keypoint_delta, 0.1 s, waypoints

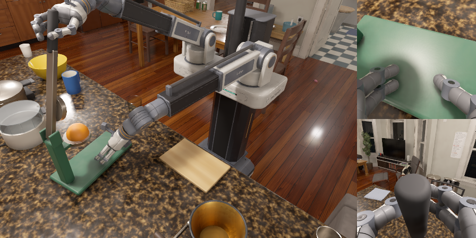R -331 228 633, -23 15 -96, -97 -11 22, 16, tips 0 -17 145, 12 18 146, -12 15 147. L -275 713 678, -65 76 4, 19 11 98, 47, tips 0 32 145, 12 -32 147, -12 -32 146. Camera 750, 2 62 79, 100 -2 0

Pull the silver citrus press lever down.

R499501498488499502511501497t500506500i500494500m500492499 L499507500503503504502502495t500503501i500500500m500500500
